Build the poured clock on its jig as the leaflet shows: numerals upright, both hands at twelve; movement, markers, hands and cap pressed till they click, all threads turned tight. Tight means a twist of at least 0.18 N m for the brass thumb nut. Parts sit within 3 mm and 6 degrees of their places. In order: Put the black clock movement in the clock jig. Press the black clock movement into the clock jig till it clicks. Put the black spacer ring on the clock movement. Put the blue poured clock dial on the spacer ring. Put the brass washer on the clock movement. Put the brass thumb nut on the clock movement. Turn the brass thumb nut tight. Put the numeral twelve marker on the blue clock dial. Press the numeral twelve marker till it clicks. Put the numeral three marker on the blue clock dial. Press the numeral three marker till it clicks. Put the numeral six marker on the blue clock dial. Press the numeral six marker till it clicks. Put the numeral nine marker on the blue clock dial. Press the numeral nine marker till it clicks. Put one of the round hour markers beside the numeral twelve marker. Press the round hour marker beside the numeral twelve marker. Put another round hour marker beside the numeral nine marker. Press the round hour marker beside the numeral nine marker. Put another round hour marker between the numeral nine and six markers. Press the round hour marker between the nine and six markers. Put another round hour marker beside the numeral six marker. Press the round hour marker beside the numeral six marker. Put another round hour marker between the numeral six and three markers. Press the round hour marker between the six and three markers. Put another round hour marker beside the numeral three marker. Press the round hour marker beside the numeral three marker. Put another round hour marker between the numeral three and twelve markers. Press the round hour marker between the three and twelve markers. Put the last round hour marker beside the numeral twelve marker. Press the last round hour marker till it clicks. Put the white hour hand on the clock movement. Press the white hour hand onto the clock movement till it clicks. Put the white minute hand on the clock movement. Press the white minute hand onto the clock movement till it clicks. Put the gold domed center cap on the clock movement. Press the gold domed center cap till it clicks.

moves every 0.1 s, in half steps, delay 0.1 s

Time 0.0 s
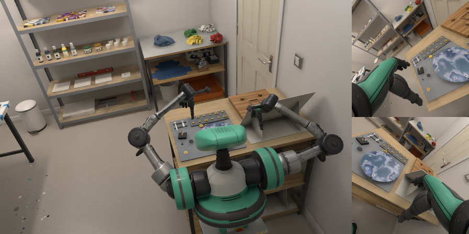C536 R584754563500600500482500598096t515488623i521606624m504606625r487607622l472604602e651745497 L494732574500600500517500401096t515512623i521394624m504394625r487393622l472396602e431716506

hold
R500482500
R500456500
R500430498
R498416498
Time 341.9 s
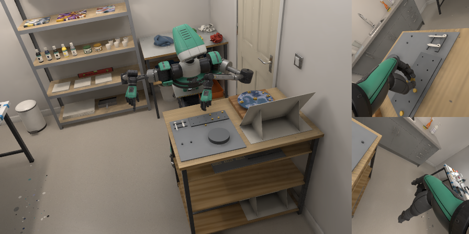C536 R399770661500600500486500401070t515488623i516602625m506544574r490540566l478539560e371764752 L518791666500600500532500595006t515465624i524445624m507443625r490458556l478458551e601768721

L600490545t501491497i499503499r499499499e569494583
L604498547t501490497i499504499m499506497e569498599
L604500547
L604500547
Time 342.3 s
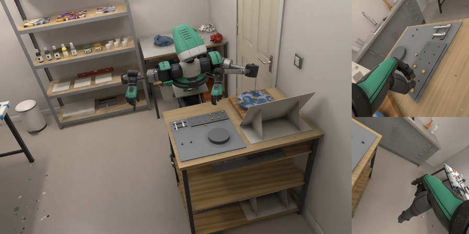C536 R400769661500600500486500401070t515488623i516602625m506544574r490540566l478539560e371763752 L541788675500600499532501595005t516464624i524445625m506444625r490457556l478458551e618767743

L602500546
L602500546
L602500546
L603500549
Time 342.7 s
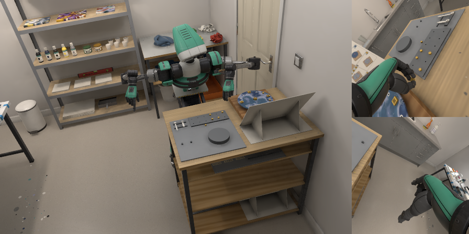C536 R400770661500600500486500401070t515488623i516602625m506544574r490540566l478539560e371763752 L560788683500600500532500595005t516464624i524445625m506444625r489457556l478458551e624765762

L601500548
L602498546
L602498546e480474603
L602498546t499491498
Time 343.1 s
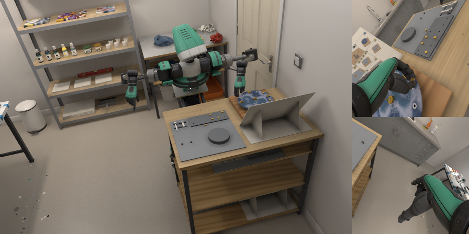C536 R400770662500600500486500401070t515488623i516602625m506544574r490540566l478539560e371763752 L582788693500600500532500595005t516464624i524445625m506444625r489457556l478458551e625759788

L602500546
L602500546
L600500545
L595502542
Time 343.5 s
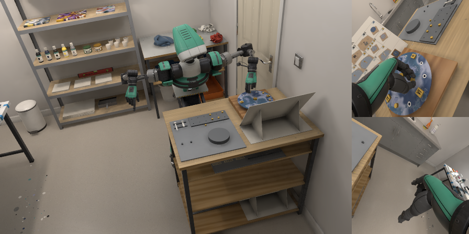C536 R400769661500600500486500401070t515488623i516602625m506544574r490540566l478539560e371764752 L604788702500600500532500595005t515465624i524445625m506444625r489457556l478458551e619755805

L573510532
L546516519
L522514510
L509506504
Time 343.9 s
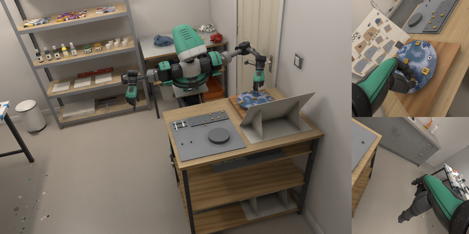C536 R400769661500600500486500401070t515488623i516602625m506544574r490540566l478539560e371764752 L617791708500600500532500595005t515465624i524445625m506444625r489457556l478458551e616754812

hold
hold
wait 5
L500502500
L499504502
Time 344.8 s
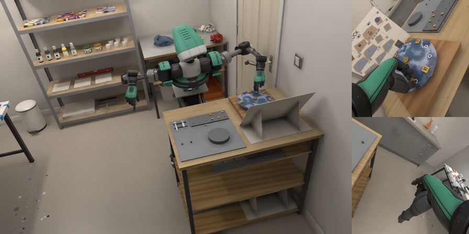C536 R400770661500600500486500401070t515488623i516602625m506544574r490540566l478539560e371764752 L618791708501600500532500595005t515465624i524445625m506444625r489457556l478458551e616753812

L497508501
L497510501
L500510500
L502508501
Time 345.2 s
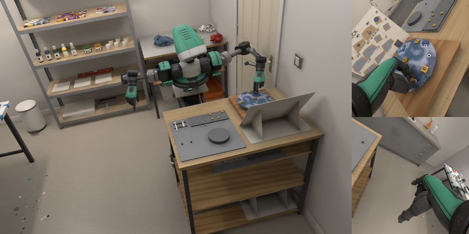C536 R400770661500600500486500401070t515488623i516602625m506544574r490540566l478539560e371764752 L617793708501600500532500595005t515465624i524445625m506444625r489457556l478458551e616753812

L502508501
L499510502
L500500500
hold
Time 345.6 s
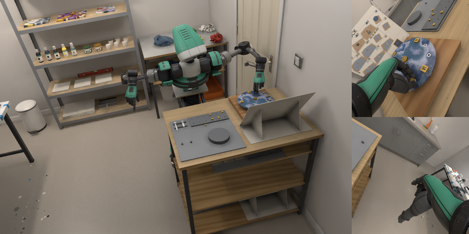C536 R399770662500600500486500401070t515488623i516602625m506544574r490540566l478539560e371764752 L617794708501600500532500595005t515465624i524445625m506444624r489457556l478458551e615753813

hold
hold
hold
hold
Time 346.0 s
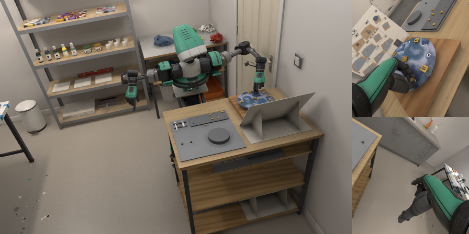C536 R400770661500600500486500401070t515488623i516602625m506544574r490540566l478539560e371764752 L617794708501600500532500595005t515465624i524445625m506444625r489457556l478458551e615753813

hold
L499498502
hold
L499500502
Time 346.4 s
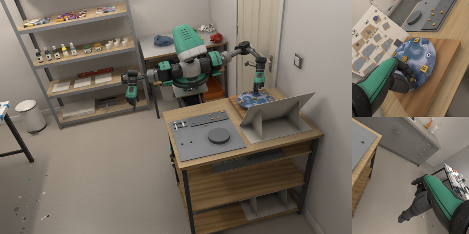C536 R400770661500600500486500401070t515488623i516602625m506544574r490540566l478539560e371764752 L617793708501600500532500595005t515465624i524445625m506444625r489457556l478458551e615753813

L499504502
L499508502
L499510502
L500500500
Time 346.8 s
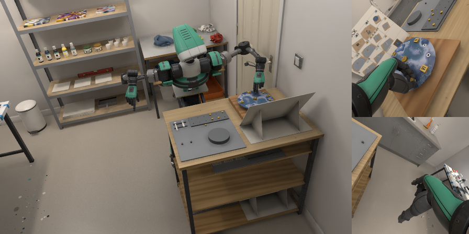C536 R399770661500600500486500401070t515488623i516602625m506544574r490540566l478539560e371764752 L617794709501600500532500595005t515465624i524445625m506444624r489457556l478458551e615753813

Lt500490496m500504499
hold
hold
hold
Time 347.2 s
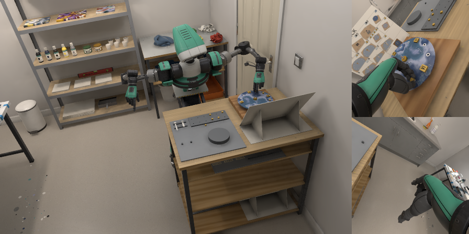C536 R400770661500600500486500401070t515488623i516602625m506544574r490540566l478539560e371764752 L617794709501600500532499595005t515464624i524445625m506443625r489457556l478458551e615753813

hold
hold
L500502500
L500506500499500502500
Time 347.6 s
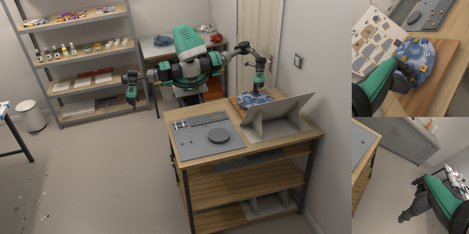C536 R400769661500600500486500401070t515488623i516602625m506544574r490540566l478539560e371764752 L617794709501600500532500595005t515464624i524445625m506443625r489457556l478458551e615753813

L499506502
hold
L500502500
hold
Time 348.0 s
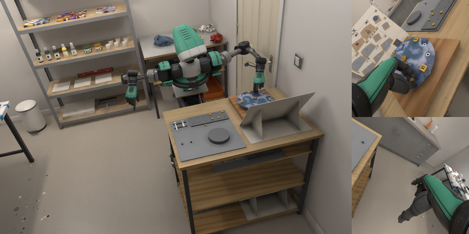C536 R400769662500600500486500401070t515488623i516602625m506544574r490540566l478539560e371764752 L617795709500600500532500595005t515464624i524445625m506443625r489457556l478458551e615753813

hold
L500500500m500506497
L500498500t500492498i499503499m500505498
Lt500497499i500501499m500502499
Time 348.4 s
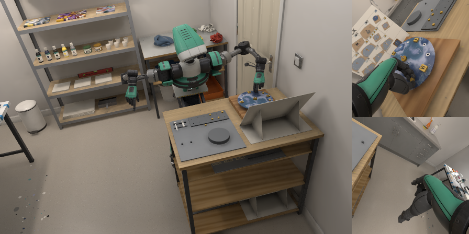C536 R400770661500600500486500401070t515488623i516602625m506544574r490540566l478539560e371764752 L617795709500600500532500595005t515464624i524445625m506443625r489457556l478458551e615753813

Lt500501500i500499500m500499500
hold
Lt500501500i500498500m500498500
Lt500502500i500497500m500497500
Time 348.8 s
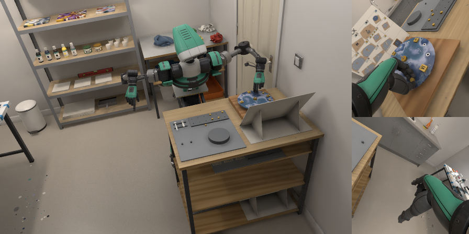C536 R400770661500600500486500401070t515488623i516602625m506544574r490540566l478539560e371764752 L617794709500600500532500595008t515466624i524444625m506442625r489457556l478458551e615753813

Lt500504500i500494500m500494500r500500501
Lt500505500i500493500m500494500r500501502l500500503
Lm500496500r500502506l501502505
Li500497500r500501504l501504504
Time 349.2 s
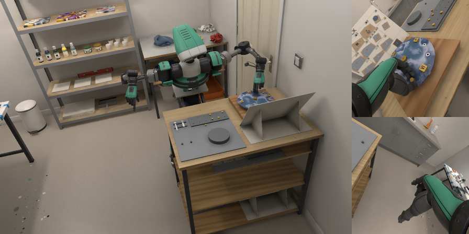C536 R400770661500600500486500401070t515488623i516602625m506544574r490540566l478539560e371764752 L617794709500600500532500595019t514470624i524437625m506436625r490458557l478458553e615753813

L500498500i500499501l501502503
L500490500t501501501r501502503l501501503
L500478500r501502503l500499503
L498478495t500499500r500501503l500500502
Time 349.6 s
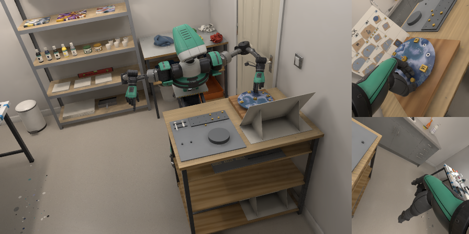C536 R400770661500600500486500401070t515488623i516602625m506544574r490540566l478539560e371764752 L617793709500600500532500595022t515472624i524435625m506435625r490460563l479461558e615753813

L497488488t500499500l500500501
L497498479r500499501
L497502470r500499501
L498504477r500499501
